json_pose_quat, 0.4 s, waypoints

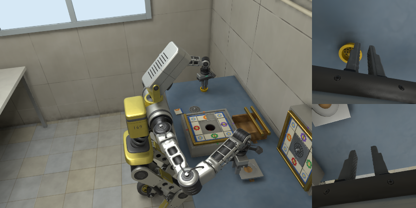R 352 -398 162, 0 0 -100, -5 -100 0, 28. L 470 423 70, 0 0 -100, -98 -21 0, 16. Base. Camera -69 -1103 1161, 8 79 -61, 98 -16 -8
{"right": {"position": [0.352, -0.398, 0.162], "rotation": [0.002, -1.000, 0.025, 0.001], "gripper": 0.028}, "left": {"position": [0.470, 0.423, 0.070], "rotation": [0.001, 0.778, -0.628, 0.001], "gripper": 0.016}, "base": [0.000, 0.000, 0.000]}

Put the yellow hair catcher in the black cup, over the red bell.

{"left": {"position": [0.482, 0.472, 0.048], "rotation": [0.002, 0.778, -0.628, 0.001]}}
